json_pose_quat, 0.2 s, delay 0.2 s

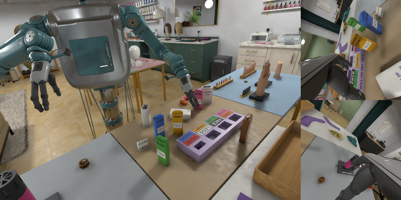R 462 -97 1100, 0 0 -100, 100 0 0, 96, tips 15 -12 123, 21 106 124, 4 106 125. L 319 492 926, 5 40 -91, -99 12 0, 84, tips 15 3 124, 21 -96 126, 4 -96 126. Base. Camera 1006 220 1316, -89 7 -45, 12 99 -10
{"right": {"position": [0.462, -0.097, 1.100], "rotation": [0.000, -0.707, -0.707, 0.001], "gripper": 0.096, "thumb": [0.015, -0.012, 0.123], "index": [0.021, 0.106, 0.124], "middle": [0.004, 0.106, 0.125]}, "left": {"position": [0.319, 0.492, 0.926], "rotation": [0.155, -0.649, 0.732, 0.137], "gripper": 0.084, "thumb": [0.015, 0.003, 0.124], "index": [0.021, -0.096, 0.126], "middle": [0.004, -0.096, 0.126]}, "base": [0.000, 0.000, 0.000]}

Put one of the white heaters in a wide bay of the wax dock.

{"left": {"position": [0.276, 0.448, 0.903], "rotation": [0.262, -0.556, 0.765, 0.192], "gripper": 0.085, "thumb": [0.015, 0.004, 0.124]}}
